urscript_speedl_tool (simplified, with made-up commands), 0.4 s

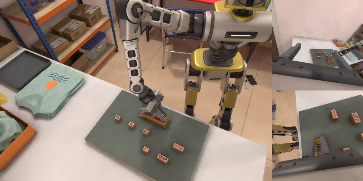R 66 748 430, 54 78 -31, -50 0 -87, 19. L 458 391 366, -80 24 -55, -58 -13 80, 110. Base. Camera 831, -7 78 62, 100 8 0

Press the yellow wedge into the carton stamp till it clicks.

right: speedl(in_tool([-0.012, 0.002, 0.013, 0.00, -0.02, 0.00]), a=5)
right: rq_move(255)
left: speedl(in_tool([0.000, 0.000, 0.000, 0.00, 0.00, 0.00]), a=5)
left: rq_move(0)
set_base([0.000, 0.000, 0.000])
